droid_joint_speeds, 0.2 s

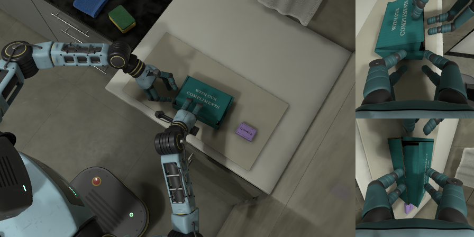R joints 35 35 -42 118 23 -76 38, 561 -114 912, 71 19 -67, 65 17 74, 42, tips 18 -29 131, 19 29 132, -19 29 132, -19 -28 131. L joints 65 35 -73 88 96 -47 55, 557 -6 892, 21 -74 -65, -96 -27 0, 31, tips 18 23 131, 19 -24 131, -19 -24 132, -19 23 131. Torso joints 645. Base. Camera 251 -322 2045, 22 19 -96, 67 -75 0

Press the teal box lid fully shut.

[-0.05, 0.01, -0.02, -0.01, -0.04, 0.06, 0.01, 0.62, 0.000, 0.000, 0.000, 0.000, 0.000, 0.000, 0.000, 0.000, 0.000, 0.000, 0.000, 0.000, 0.00, 0.00, 0.00, 0.00, 0.00, 0.00, 0.00, 0.72, 0.000, 0.000, 0.000, 0.000, 0.000, 0.000, 0.000, 0.000, 0.000, 0.000, 0.000, 0.000, 0.000, 0.000, 0.000, 0.00]
